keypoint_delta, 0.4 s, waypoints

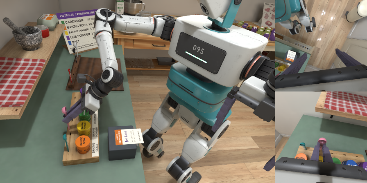R -219 549 490, -66 74 -12, -19 -1 98, 13. L 304 353 272, 0 100 0, 64 0 -76, 128. Base. Camera 684, 7 62 78, 99 -11 0

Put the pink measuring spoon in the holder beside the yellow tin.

R500521499498500511502500486 L500500500 B500500500
